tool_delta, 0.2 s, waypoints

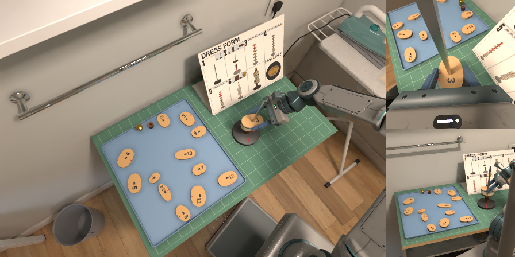R 243 759 352, -67 74 -10, -16 0 99, 58. Camera 893, 1 92 38, 100 -1 0

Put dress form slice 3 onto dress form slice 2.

R499500501499500500517
